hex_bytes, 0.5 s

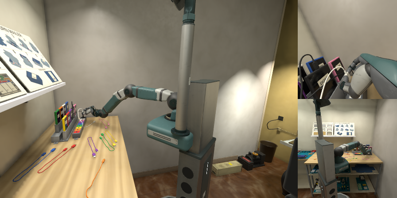R -589 399 1249, -95 29 -11, -18 -22 96, 3, tips 19 34 106, 18 59 107, 6 45 63. Base. Camera 501, 1 20 98, 100 -3 0

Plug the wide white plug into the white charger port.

6877D98E07FB86883FFFF8038197E57F5803815800800800800800800
